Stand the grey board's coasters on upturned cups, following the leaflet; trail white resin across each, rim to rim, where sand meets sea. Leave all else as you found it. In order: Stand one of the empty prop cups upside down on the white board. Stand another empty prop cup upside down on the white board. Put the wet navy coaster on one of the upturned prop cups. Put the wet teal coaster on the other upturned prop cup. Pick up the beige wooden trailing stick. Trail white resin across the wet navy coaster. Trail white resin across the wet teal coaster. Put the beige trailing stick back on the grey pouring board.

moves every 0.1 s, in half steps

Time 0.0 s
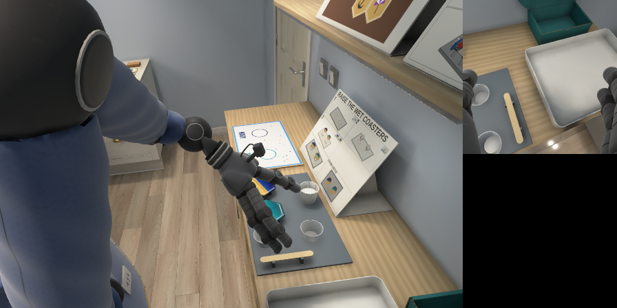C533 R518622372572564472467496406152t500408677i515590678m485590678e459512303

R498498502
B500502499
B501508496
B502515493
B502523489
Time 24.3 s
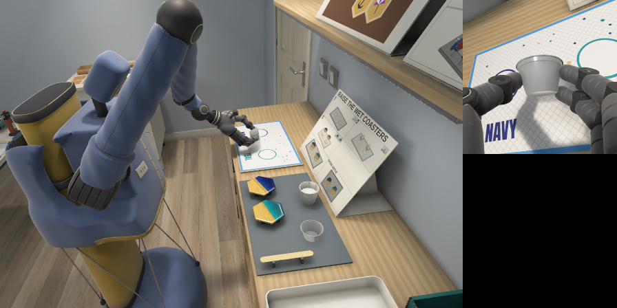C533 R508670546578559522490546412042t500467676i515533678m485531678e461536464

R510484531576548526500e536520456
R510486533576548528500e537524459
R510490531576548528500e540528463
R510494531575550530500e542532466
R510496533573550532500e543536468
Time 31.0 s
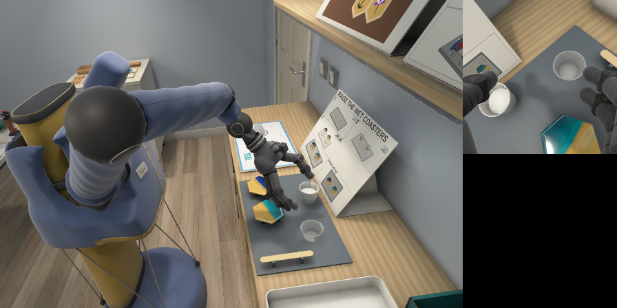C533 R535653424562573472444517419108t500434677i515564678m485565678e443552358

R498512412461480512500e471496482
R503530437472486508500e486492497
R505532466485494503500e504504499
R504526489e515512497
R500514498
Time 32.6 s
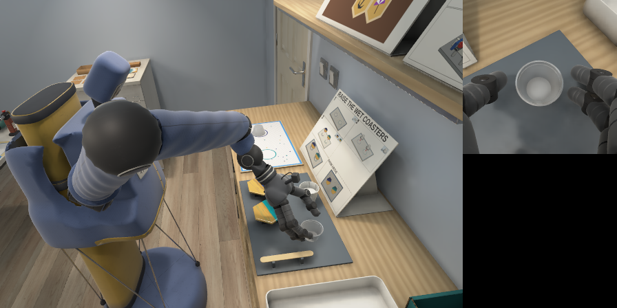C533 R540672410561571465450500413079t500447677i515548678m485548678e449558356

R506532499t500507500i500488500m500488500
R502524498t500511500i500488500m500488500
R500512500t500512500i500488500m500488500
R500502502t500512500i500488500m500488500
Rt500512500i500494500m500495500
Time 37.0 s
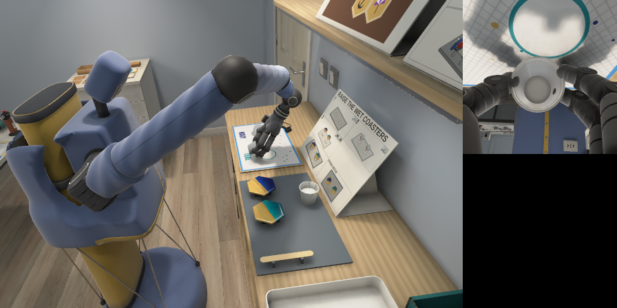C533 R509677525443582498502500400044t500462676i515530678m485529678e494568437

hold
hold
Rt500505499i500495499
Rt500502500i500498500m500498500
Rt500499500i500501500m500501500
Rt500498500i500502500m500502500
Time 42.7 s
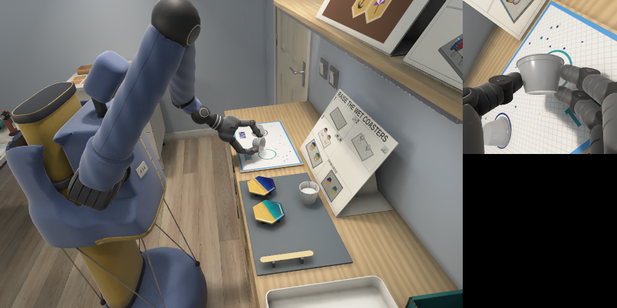C533 R510669524580560509456567440041t500468676i515534678m485530678e461534451

R517492497577550514500e526518442
R515496497577552514500e528520443
R515500497576552516500e530524445
R515502499576552516500e532528445
R517504497576552518500e534530446
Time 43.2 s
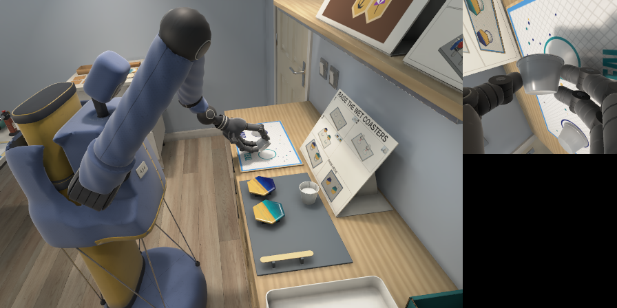C533 R515669523577562516437570533041t500468676i515534678m485530678e468539436

R517510497578552520500e534536446
R517514497576552520500e537538448
R515518497571550521500e534540454
R513518499565546520500
R508518500550536514500
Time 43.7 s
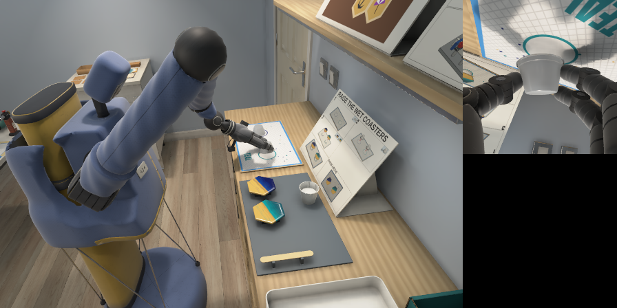C533 R520673522575563523461513591041t500468676i515534678m485530678e477548424

R506516499535524509500
R502518500521514506500
R500516502511508504500
R498510502506504501500
hold
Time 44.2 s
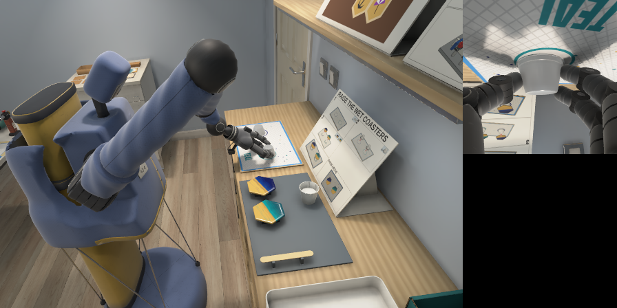C533 R521678522574562525474493596041t500468676i515534678m485530678e481553422

hold
R493496503
R491494504
R491498506
R491502504
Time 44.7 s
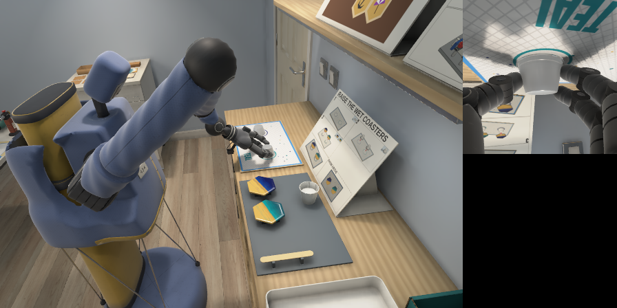C533 R520677522574562525474493596041t500468676i515534678m485530678e481553424

R493502503
hold
hold
Rt500505499i500495499m500497499
R498496502t500502500i500498500m500499500
Rt500499500i500501500m500501500
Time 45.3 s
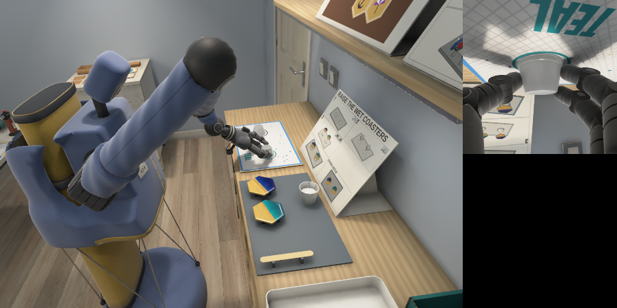C533 R519678522574562525474493596042t500468676i515534678m485530678e481553424

R498496502t500498500i500502500m500502500
R496486501t500497500i500503500m500504500
R492472500t500496500i500504500m500505500e481482484
R484448497498498502500t500488500i500512500m500513500
R479430492492494500500t500481500i500519500m500520500
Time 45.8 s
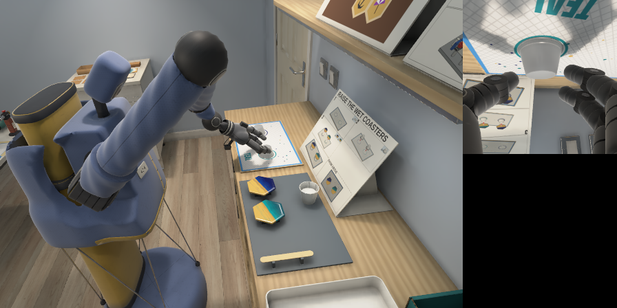C533 R517670521574563525473494596059t500459677i515542678m485539678e476548421

R483438476474476499500t500475500i500525500m500526500
R487458465456460497500t500473500i500527500m500528500e469496406
R494474460450452496500t500473500i500526500m500528500e474504409
R496484460448448495500i500517499e481512416
R496492460448446495500t500489499e483516423
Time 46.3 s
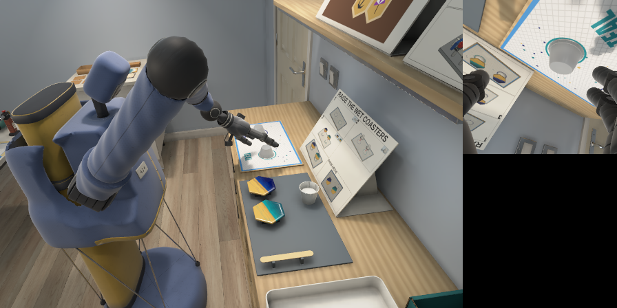C533 R514661511566571525438533571133t500422677i515577678m485577679e467546400

R496494460448444495500e482518427
R496492460450444496500e482518431
R496492460451442498500e481518433
R496492460451438498500e479516436
R496492458454438497500e478516440
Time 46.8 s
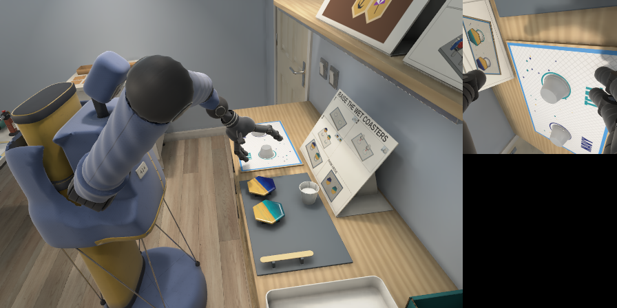C533 R513660499555580523417555506137t500420676i515579678m485578678e461549382

R496492458456438497500e477516444
R496492458458434497500e475514452
R496492460460432498500
R496492458460432498500
R496492458462432498500
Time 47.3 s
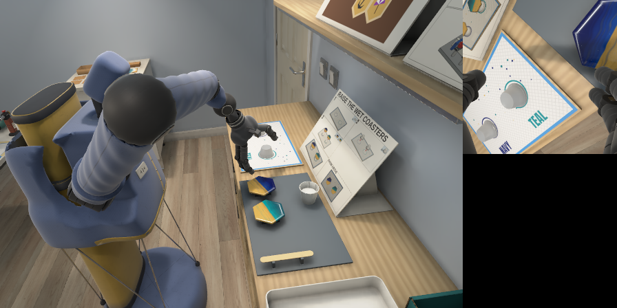C533 R512659488544588521434547442137t500420676i515579678m485578678e454552369

R496492460464432499500e478508467
R496492458465430499500e476504470
R496492460467430499500e479504473
R496492458469428500500e481506476
R496494458473428501500e483508476
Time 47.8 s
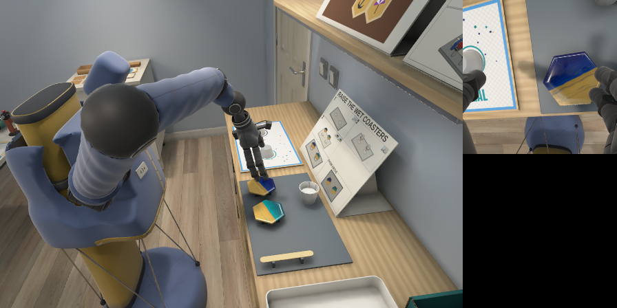C533 R511658475530594517497519402137t500420676i515579678m485578678e448553361

R496494458475426503500e484504480
R496496460475426503500e486500487
R496504462477428501500e489500494
R498510469481440502500
R497520483489468502500
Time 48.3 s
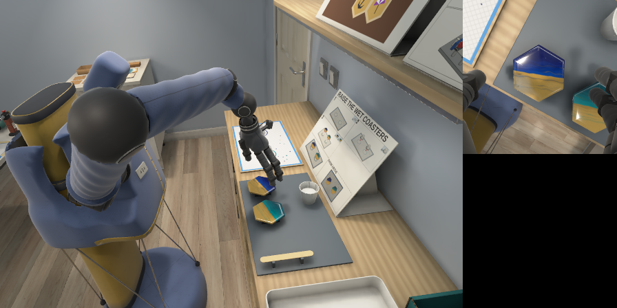C533 R510659464517598513556501417137t500420676i515579678m485578678e444553358

R496522497496490501500
R498512502
hold
hold
R497508504t500506500i500497500m500498499
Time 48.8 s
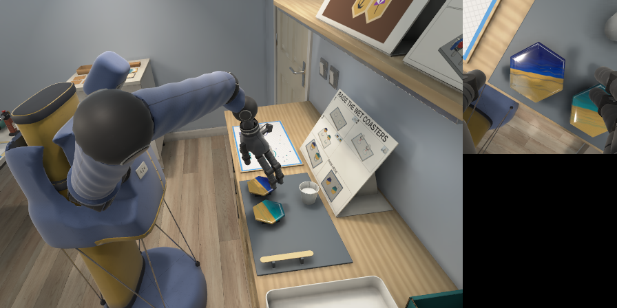C533 R510662464517598512557501418136t500420676i515579678m485578678e446554359

R497520505t500514500i500488500m500490499
R497534505t500514500i500487500m500489500
R496544507t500509500i500487500m500487500
R499546506498502498500t500504500i500487500m500487500e522516503
R497540505t500503500i500487500m500488500e520514502
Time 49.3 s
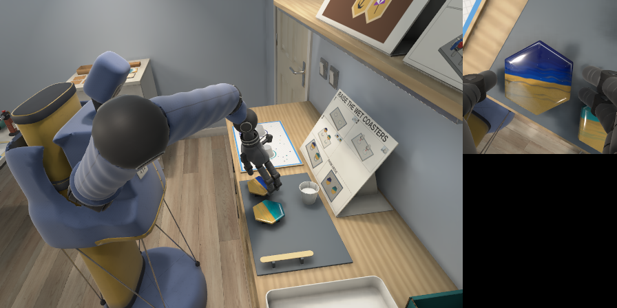C533 R510674465517598511556500417104t500434676i515561678m485561678e451557360

R495530505500500500500t500504500i500488500m500487500e515514497
R498522502t500507500i500494500m500494500
Rt500509500i500499500m500501500
R500500502t500499500i500498500m500499500
Rt500502501i500494500m500494500
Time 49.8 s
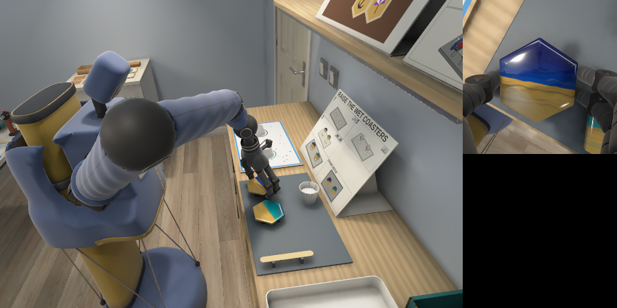C533 R510678465517598512557500418095t500438676i515555678m485556678e454559360

Rt500505501i500489500m500489500
R498498502t500508501m500491500
Rt500512500i500489500m500490500
Rt500513500
hold
Ri500490499
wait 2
R498490502
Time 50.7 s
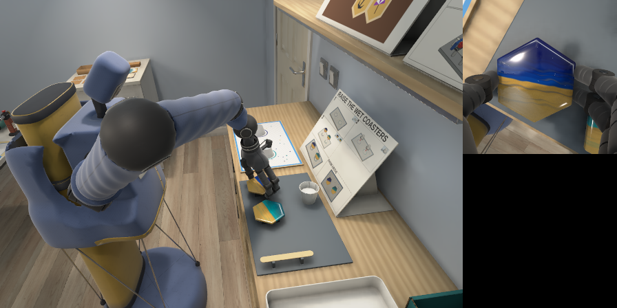C533 R510677465517598512557500418091t500438677i515551678m485552678e454559360

R499478504
R498458508
R499448516
R501452545e502474531
R503466574e523470558
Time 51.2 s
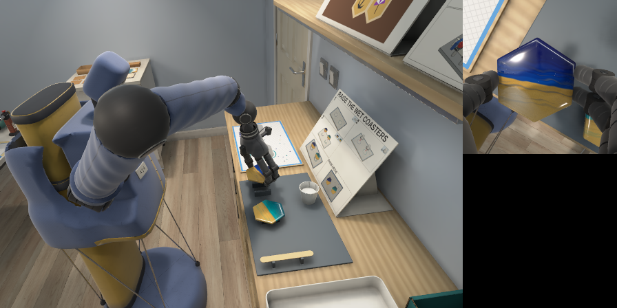C533 R510668470517598512557500418091t500438677i515551678m485552678e452554364

R507480593e538476573
R506490599e543482578
R506494599e541486578
R506492599e541488580
R506492599e539492580
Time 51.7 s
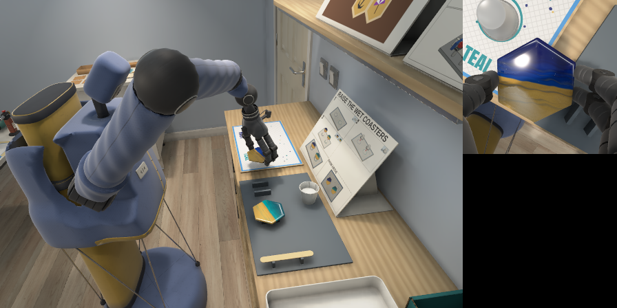C533 R513665499517598511556500417091t500438677i515551678m485552678e463548388

R506492601e536494581
R504494599e534496581
R504494601e530496582
R506494599e528500583
R506492599e524502583
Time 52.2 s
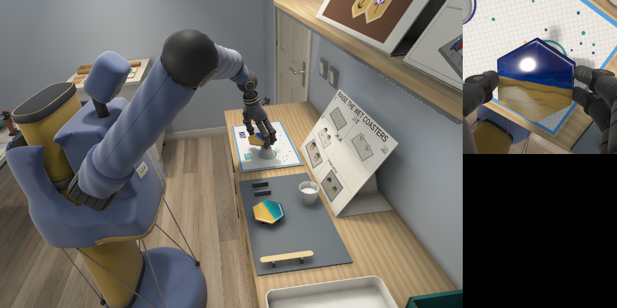C533 R515664526517598511556499417091t500438677i515551678m485552678e471546413

R506492599e522502582
R505494595e518504579
R503494582e514506568
R503494566e511506553
R501494543e509506535
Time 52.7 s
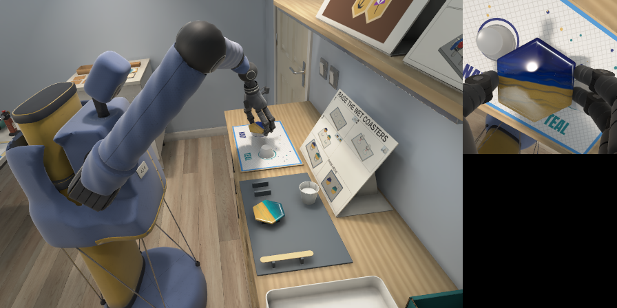C533 R517663548517598511556499417091t500438677i515551678m485552678e475546435

R501496527e507506518
R499498514e505504507
Re504504501
hold
hold
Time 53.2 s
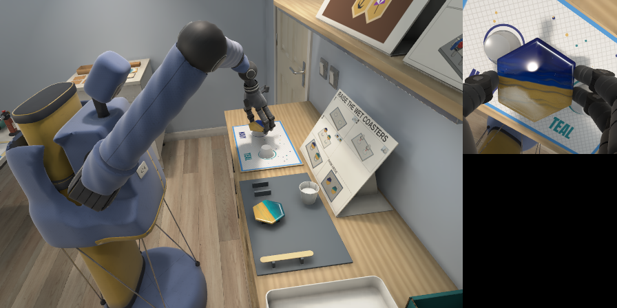C533 R517663550517598511556500417091t500438677i515551678m485552678e476546438

R498498510
R497502524
R497506544
R498508561
R497510573
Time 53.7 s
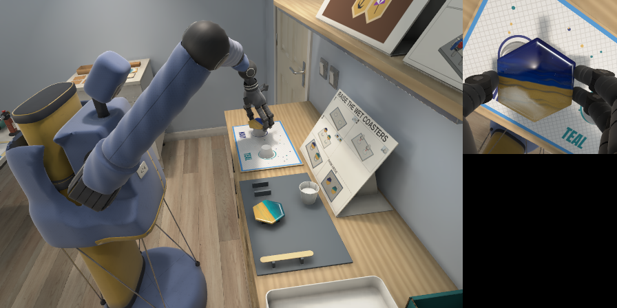C533 R517665561517598511556500417091t500438677i515551678m485552678e477548446

R497514573
R496526548e511518545
R496534522502500498500e514518521
R497526505
R500514500
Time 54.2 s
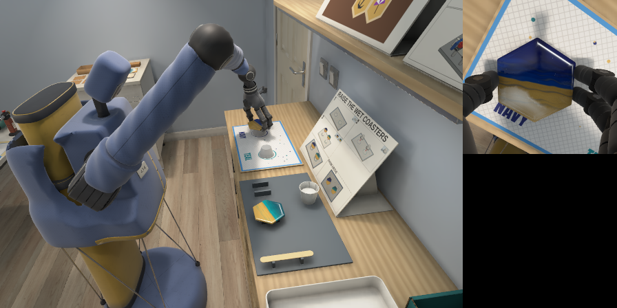C533 R517672570518598512556500417091t500438677i515551678m485552678e480552457

R498506500
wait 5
R498498500
hold
hold
hold
Rt500506500i500495500m500495500
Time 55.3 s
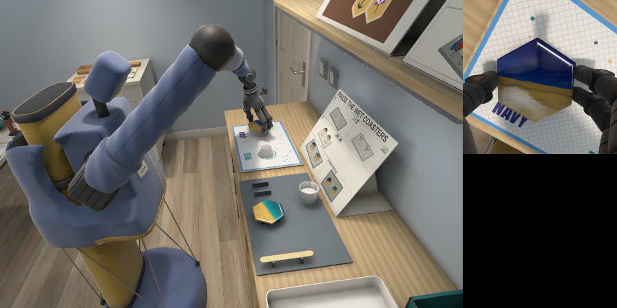C533 R517673569518598512556500417091t500438677i515551678m485552678e480552457

R500494500t500501500i500499500m500499500
R500484500t500498500i500502500m500502500
R498472500t500497500i500503500m500503500
R497450493t500496500i500504500m500504500
R499436477t500493500i500512500m500511500
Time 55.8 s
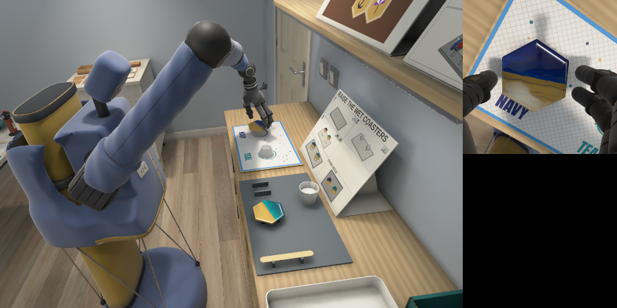C533 R517664568518598512556500417099t500433677i515555678m485555678e478549455

R500452443t500487500i500519500m500518500
R505474409t500485500i500522500m500522500
R507488389500500502500t500491500e492490400
R506494385e489492396
R503494386
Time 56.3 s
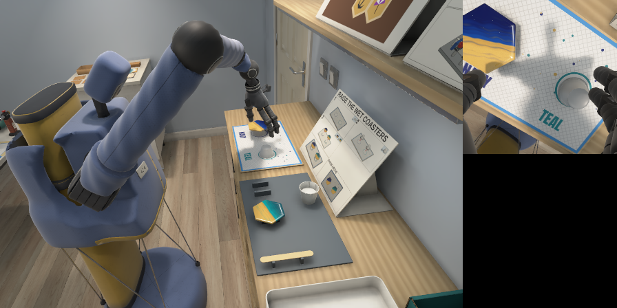C533 R518659541517598513557501418136t500420677i515578678m485578679e474545431

R505496387
R505496387
R503494388e473500403
R503494386e467500405
R501494388
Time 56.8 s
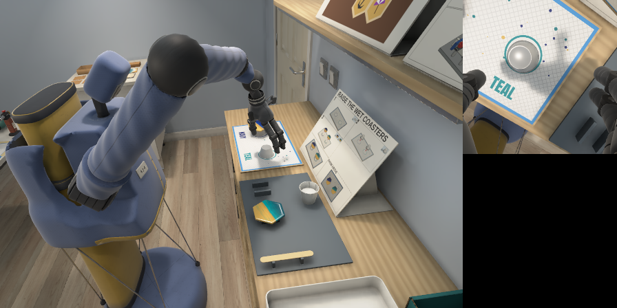C533 R520658508517598513557501418136t500419677i515578678m485578679e467545401

R499496387
R499494385
R497496387e454512409
R495496387e447514411
R493494388496500499500e447520411
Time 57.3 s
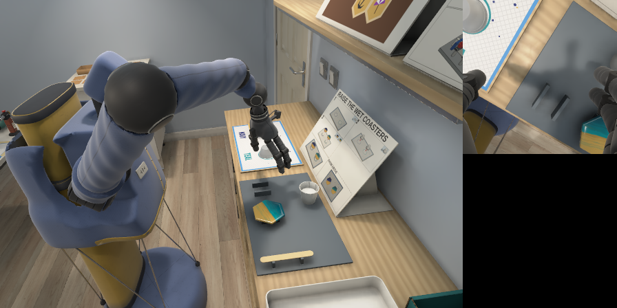C533 R519658476517598513557501418136t500419677i515578678m485578679e454549373

R491494386e447524411
R489494385e443526412
R487494385e438530414
R484494388e437532420
R482496392
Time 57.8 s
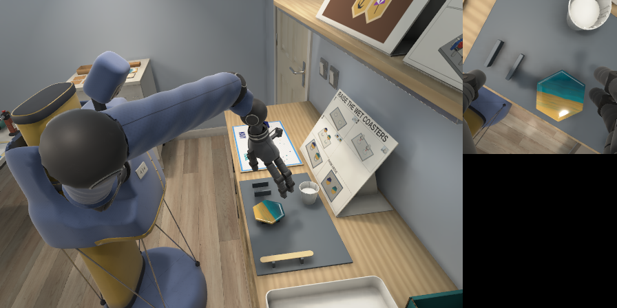C533 R515657444517598513557501418136t500419677i515578678m485579679e437557349

R481504404e459560422
R486514421e475564432
R493520456
R497520487
R497512504
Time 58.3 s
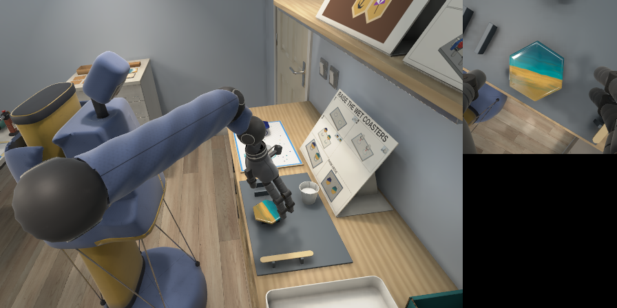C533 R513662430517598512557500418136t500419677i515578678m485579679e430569335

R499502504
hold
hold
hold
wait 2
R499496506
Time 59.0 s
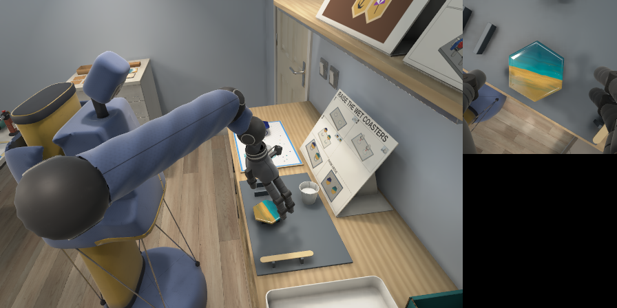C533 R513662430517598512557500418136t500419677i515578678m485579679e431569335

hold
hold
hold
R497506504t500510500i500493500m500493500
R497518505t500513500i500489500m500489500
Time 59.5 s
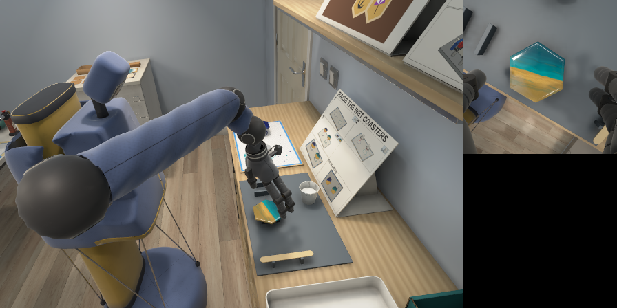C533 R513662431517598512557500418136t500420677i515578678m485578679e431569336

R498534508t500512500i500489500m500489500
R498544510t500507500i500489500m500489500
R498546508t500504500i500489500m500489500e514520493
R497540505t500504500i500489500m500489500e510518492
R497530504t500506500i500489500m500489500e508518491
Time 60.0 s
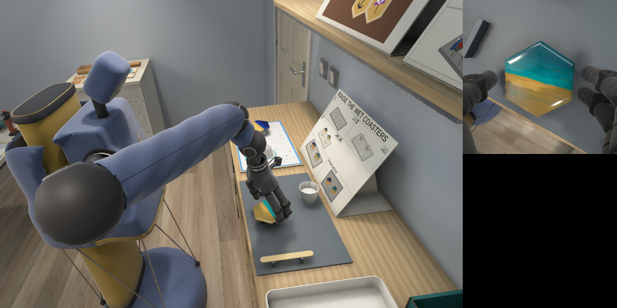C533 R513674432517598512557500418103t500435677i515559678m485560678e436572335

R497520504t500507500i500496500m500491500e506516491
R498510502t500508500i500496500m500502500e502512492
Rt500497500i500499500m500500499
Rt500501501i500496500m500497500
Rt500505501i500493500m500492500
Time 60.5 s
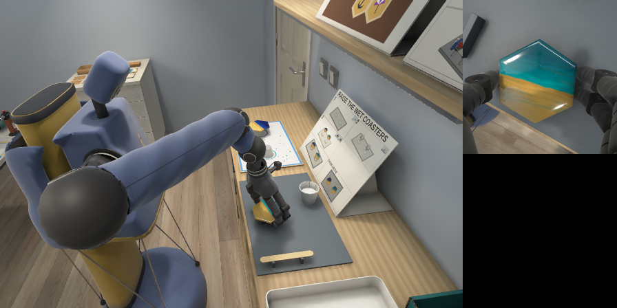C533 R513677432517598512557500418094t500437677i515554678m485554678e437574335

Rt500509500i500492500m500492500
hold
Rt500511499i500490499m500490499
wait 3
R497486504
R499472504
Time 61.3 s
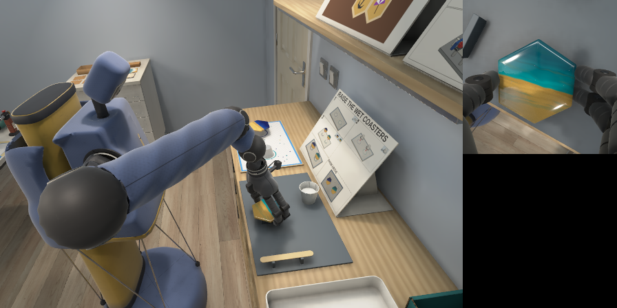C533 R513676432517598512557500418091t500438676i515552678m485552678e437574335

R500454510
R501442525
R505452556e517464536
R509470586e539458557
R509484604500498500500e553462568
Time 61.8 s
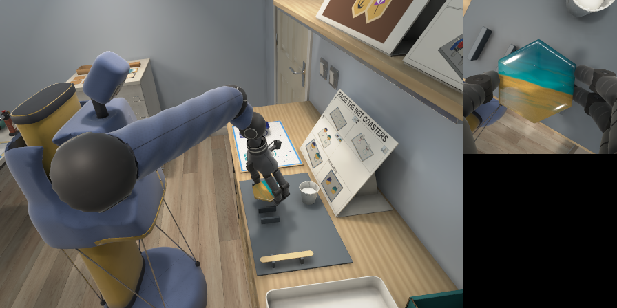C533 R515665446517598511557500418091t500438676i515552678m485552678e440565344

R510490608e557470569
R511492606e557474571
R509492604e554478573
R508490608e554480576
R510490608e551484578
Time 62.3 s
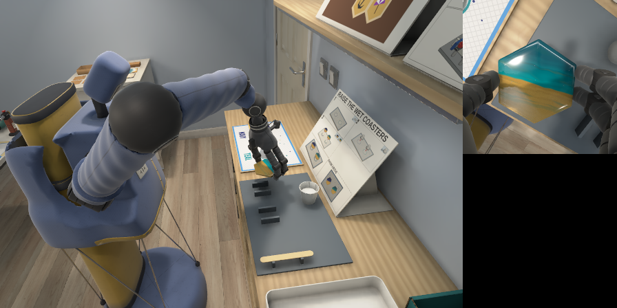C533 R518664476517598511557499418091t500438676i515552678m485552678e456555367

R510492608e549486580
R509492604502498500500e545488577
R508492591e539492569
R505494575e529496557
R502494551
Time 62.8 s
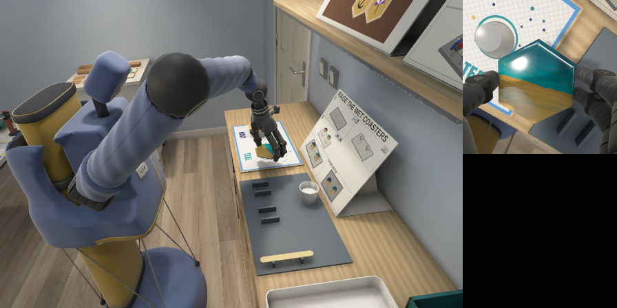C533 R521663500516598511558500418091t500438676i515552678m485552678e467551390

R499494533
R501496515
R499498506
hold
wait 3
R498498500
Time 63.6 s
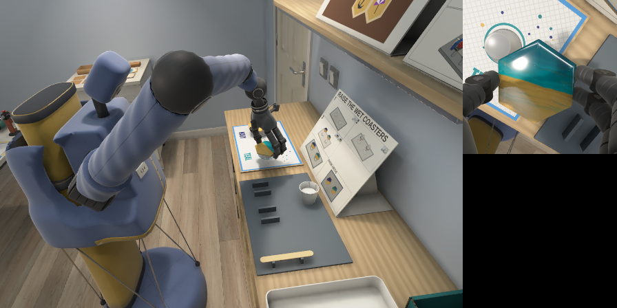C533 R521662503517598512558500418091t500438676i515552678m485552678e469551393

hold
hold
hold
R498500512
R499502524
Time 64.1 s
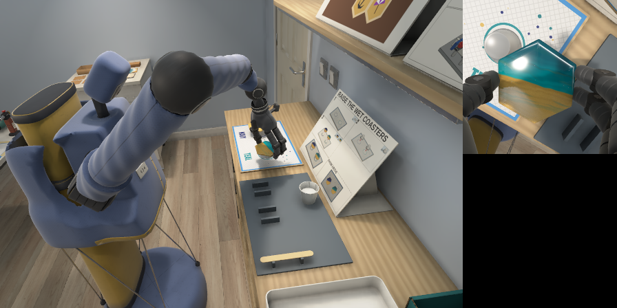C533 R521663503517598512558500418091t500438676i515552678m485552678e469551393

R499504545
R497508563
R499512575
R501514576e527504565
R498526551
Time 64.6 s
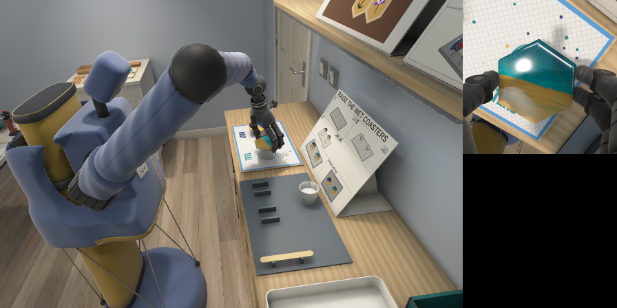C533 R522666518516598512558500418091t500438676i515552678m485552678e476551409

R497532522
R497528505
R498516502
hold
hold
